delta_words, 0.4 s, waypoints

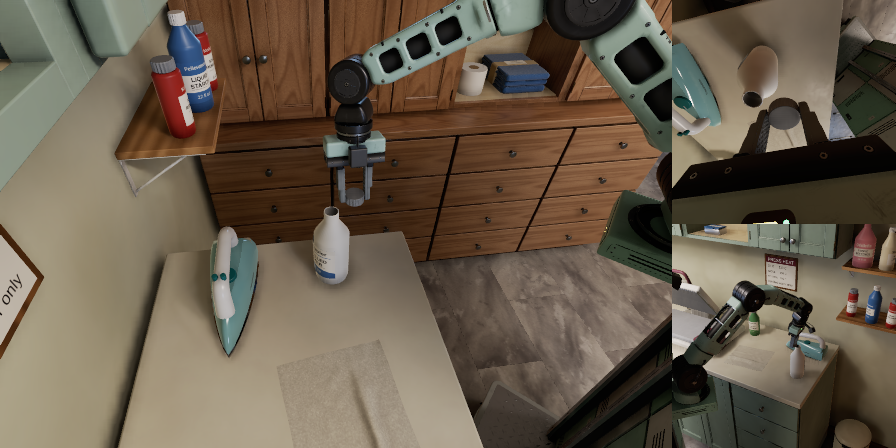R 38 488 607, 4 98 -19, 98 0 18, 40. Camera 733, 0 69 73, 100 0 0

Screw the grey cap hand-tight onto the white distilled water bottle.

R left 35 up 3 near 15 ccw 19 close 10
